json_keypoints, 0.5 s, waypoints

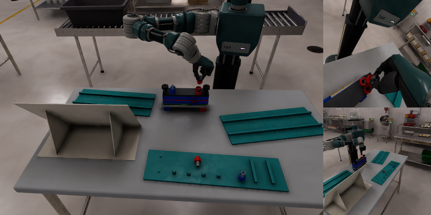R 319 -115 179, -2 -1 -100, -67 74 0, 0, tips 21 37 124, 18 59 125, 7 45 63, -10 43 56, -22 42 51. Base. Camera 1182 -18 751, -71 -24 -66, -29 96 -4
{"arm": {"points": [320.7, -113.7, 299.4, 325.6, -122.7, 179.4, 312.1, -107.8, 179.4], "thumb": [21.0, 36.5, 124.3], "index": [18.0, 58.8, 125.5], "middle": [6.9, 44.5, 62.6], "ring": [-10.0, 43.1, 55.9], "little": [-21.7, 41.5, 51.0]}, "base": [0.0, 0.0, 0.000]}

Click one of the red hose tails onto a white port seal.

{"arm": {"points": [312.6, -120.2, 281.3, 317.6, -129.9, 161.4, 303.4, -115.2, 161.3], "thumb": [21.0, 62.3, 113.2], "index": [20.5, 34.4, 113.9], "middle": [6.9, 44.6, 63.0], "ring": [-10.4, 42.7, 55.9], "little": [-21.3, 41.3, 51.2]}}
